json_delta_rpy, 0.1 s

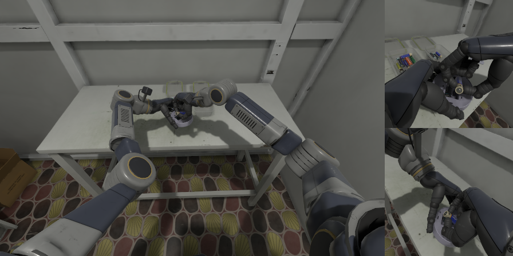R 629 -47 136, 5 37 -93, 90 40 20, 2, tips 18 34 106, 18 58 108, 6 45 63, -10 43 56, -22 42 51. L 644 -56 107, -36 -66 -66, -87 50 -2, 90, tips 15 6 125, 20 -100 124, 4 -98 125, -12 -91 121, -27 -92 108. Camera 114 -15 597, 68 -12 -72, -17 -98 0

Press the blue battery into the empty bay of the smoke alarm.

{"right": {"position": {"x": 0.3, "y": -0.8, "z": -3.7}, "grip": 0.01, "thumb": {"thumb_x": -0.1, "thumb_y": 0.6, "thumb_z": -1.0}}, "left": {"grip": 0.77, "thumb": {"thumb_x": -1.2, "thumb_y": -0.4, "thumb_z": 0.8}}}
